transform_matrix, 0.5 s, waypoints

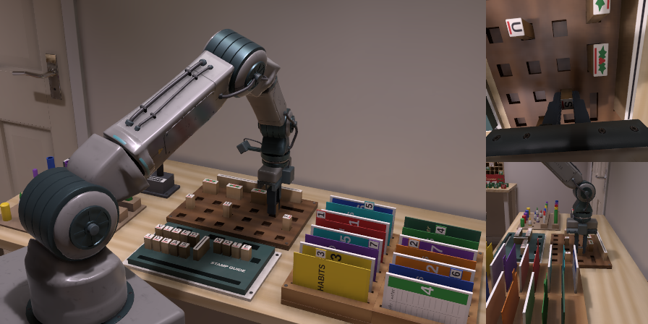R 660 151 836, 0 0 -100, 92 39 0, 17. Base. Camera -271 -719 1532, 63 66 -41, 73 -69 1
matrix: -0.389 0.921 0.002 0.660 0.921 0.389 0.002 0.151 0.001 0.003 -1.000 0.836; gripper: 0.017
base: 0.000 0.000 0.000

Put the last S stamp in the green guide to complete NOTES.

matrix: -0.390 0.921 0.001 0.660 0.921 0.390 0.003 0.151 0.002 0.002 -1.000 0.853; gripper: 0.010
